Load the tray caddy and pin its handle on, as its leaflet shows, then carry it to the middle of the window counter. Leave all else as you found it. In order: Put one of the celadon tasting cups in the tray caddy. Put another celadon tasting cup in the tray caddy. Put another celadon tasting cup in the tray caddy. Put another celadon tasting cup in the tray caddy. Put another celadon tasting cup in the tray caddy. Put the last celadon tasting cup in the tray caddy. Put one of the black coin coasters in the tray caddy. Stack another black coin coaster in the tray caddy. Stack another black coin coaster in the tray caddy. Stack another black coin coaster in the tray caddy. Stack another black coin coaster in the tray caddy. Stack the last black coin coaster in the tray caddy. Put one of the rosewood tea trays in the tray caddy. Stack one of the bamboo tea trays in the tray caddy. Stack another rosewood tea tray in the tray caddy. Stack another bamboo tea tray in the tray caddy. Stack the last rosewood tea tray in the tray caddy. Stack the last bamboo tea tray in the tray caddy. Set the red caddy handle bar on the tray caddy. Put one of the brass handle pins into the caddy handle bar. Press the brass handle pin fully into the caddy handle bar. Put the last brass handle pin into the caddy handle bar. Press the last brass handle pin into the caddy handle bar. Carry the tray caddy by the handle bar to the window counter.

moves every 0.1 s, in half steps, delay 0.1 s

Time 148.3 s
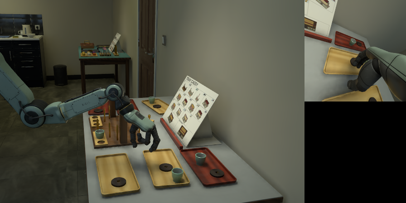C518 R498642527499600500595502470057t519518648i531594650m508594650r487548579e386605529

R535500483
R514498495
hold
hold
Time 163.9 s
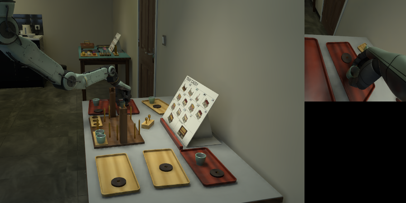C518 R450648704500600500568500573036t519527649i531583650m508582649r487550569e389592605

R451462469500482500500
R445470464500480500500r500501499
R440468460498478501500
R433464455498474501500
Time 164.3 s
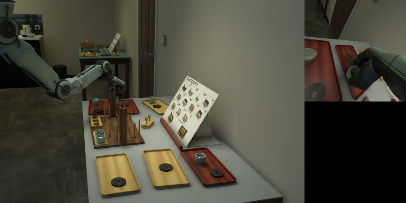C518 R439640696501600500557499582036t519527649i531583650m508582649r486551568e383603596

R427462447500470503500
R428466432498466504500
R433474418497462502500
R448490401498458501500
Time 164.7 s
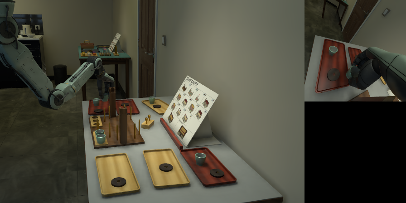C518 R423633682501600501534499594036t519527649i531583650m508582649r486551568e377612584

R464508387497456502500
R485528381497458502500
R503540382497462502500
R511542389498464504500
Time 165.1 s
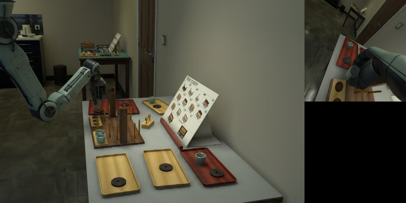C518 R419638656501600501504499600036t519527649i531583650m508582649r486551568e373620567

R511542399498468504500
R508540431497478502500
R503538465497488500500
R503524488
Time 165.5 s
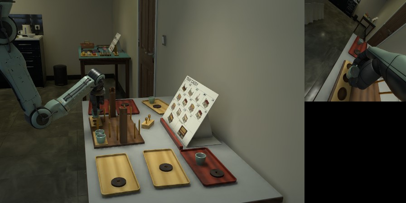C518 R420646640500600500486500599036t519527649i531583650m508582649r486551568e371623558

hold
R500500500498500501500t503516496
hold
hold
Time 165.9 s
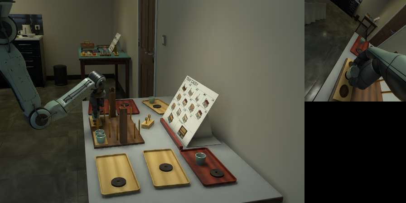C518 R420647640500600500486500599036t520528648i531583650m508582649r486551568e371623558

R500510500
R498520501
R498522501
R500518500
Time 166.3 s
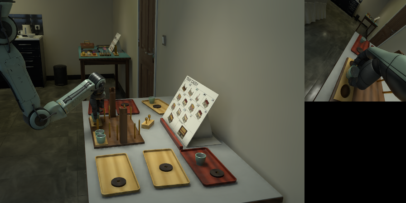C518 R420651640500600499486501599036t520528648i531583650m508582649r486551568e370623557

hold
R499504498
hold
hold
Rt501508499i499495499m500497499
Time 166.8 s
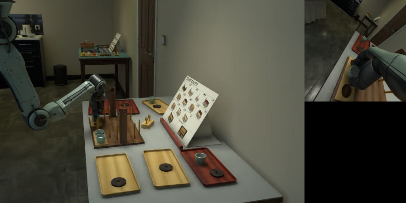C518 R420652640500600499486500599036t520528648i531583650m508582649r486551568e369623557

Rt500501500i500499500m500499500
Rt500499500i500501500m500501500
hold
Rt500499500i500501500m500501500
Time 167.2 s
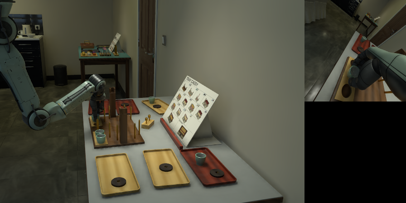C518 R420652640500600500486500599039t519526648i531585650m508583650r486551568e369623557

Ri500501500m500501500
Rt500496500i500505500m500505500
Rt500492500i500508500m500511500r500498505
Rt500494500r500497508
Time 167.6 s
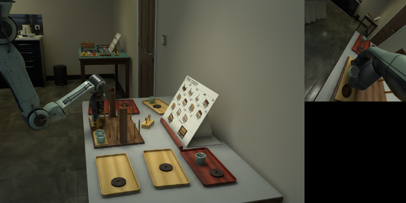C518 R420652640500600499486501599044t519524648i531588650m508586650r486551568e369623557

Rt500497500m500505500r500497508
Rr500499507
hold
R500488500
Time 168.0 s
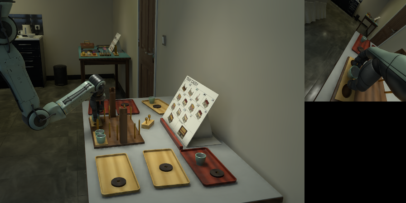C518 R420652640500600499486501599055t519519648i531593650m508594650r487548577e369623557

R501464502r500500501
R500448510500502500500r500500501
R495448526500506500500
R490462553500512500500t500499500i500501500m500501500
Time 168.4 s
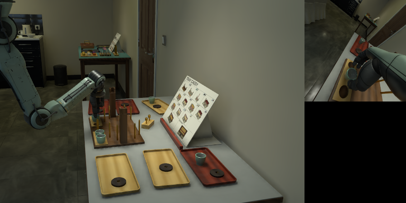C518 R420644642500600500487500599055t519519648i531593650m508593650r487548579e372622560

R484480585500520500500
R481494604500524500500
R479498611500526500500
R478498614503528500500
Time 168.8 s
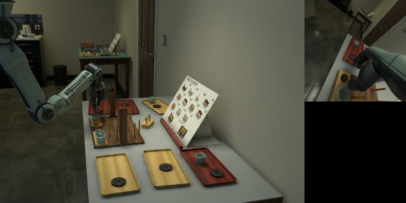C518 R417640661500600499503501600057t519518648i531594650m508594650r487548580e374618572

R478498614504526499500
R477498613502526499500
R478498614502528499500
R478500614503528498500
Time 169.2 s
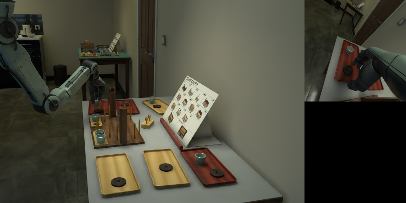C518 R412639687499600499523502597057t519518648i531594650m508594650r487548580e373611588

R478500614503526498500
R480498610503524498500
R482498602503524498500
R485506579503520498500
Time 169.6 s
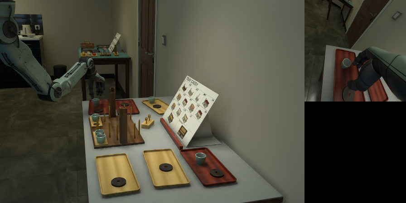C518 R407639711499600499542501591057t519518648i531594650m508594650r487548580e372599605

R491518547503512498500
R497522520
R501512504
hold
